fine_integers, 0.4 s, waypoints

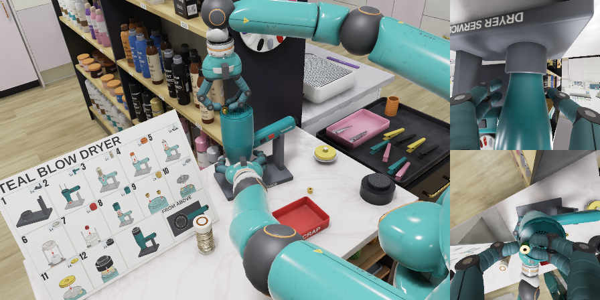R 595 -299 248, 2 1 -100, -78 -63 -2, 15, tips 0 -16 130, 12 15 130, -12 16 131. L 571 -312 85, 50 -80 -34, 85 53 1, 74, tips 0 46 145, 12 -45 146, -12 -46 147. Base. Camera 197 410 735, 40 -69 -60, -89 -45 -8
59535,-29918,24765,-28258,13430,-196,1453,0,-1630,12994,1152,1486,13002,-1152,1582,13092,57100,-31231,8474,9628,17288,-6675,7396,0,4590,14522,1151,-4472,14643,-1152,-4559,14681,0,0,0

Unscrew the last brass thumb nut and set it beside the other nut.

58988,-30000,24724,-18732,25055,-138,1521,0,-1703,13001,1152,1514,13017,-1152,1694,13129,57048,-31189,8470,9627,17287,-6672,7447,0,4615,14521,1151,-4531,14640,-1152,-4597,14675,-3,-7,0
